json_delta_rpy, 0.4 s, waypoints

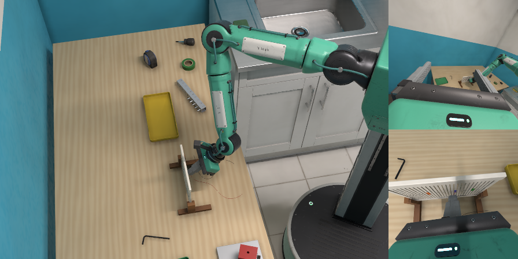R 331 -653 78, 32 -56 -76, -79 -60 11, 0. L 580 35 624, 18 -98 -7, -98 -19 7, 110. Camera 1245 -203 1655, -55 -26 -79, -41 91 -2

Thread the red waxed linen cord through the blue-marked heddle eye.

{"right": {"position": {"x": -0.3, "y": -1.6, "z": 4.5}, "rotation": {"roll": 5.2, "pitch": 13.6, "yaw": 2.2}}, "left": {"position": {"x": 0.2, "y": 0.1, "z": -0.1}, "rotation": {"roll": -0.1, "pitch": 0.0, "yaw": 0.0}}}
